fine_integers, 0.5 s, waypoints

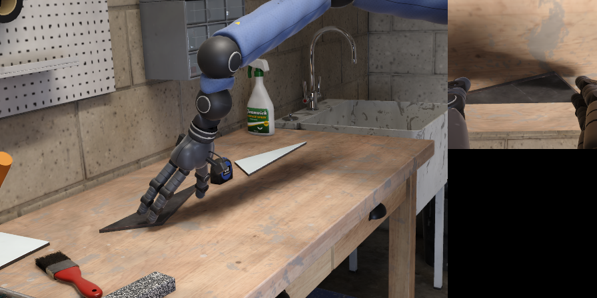R 889 26 41, 46 -5 -89, 17 98 4, 152, tips 0 -92 177, 15 91 178, -15 91 178. Camera 148 1178 494, 45 -86 -24, -89 -46 -6
88932,2556,4098,2456,26528,-62,15230,0,-9170,17682,1517,9087,17786,-1517,9050,17768

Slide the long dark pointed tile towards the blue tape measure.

84791,5380,12498,2448,26545,-97,15230,0,-9169,17722,1517,9102,17777,-1517,9047,17773
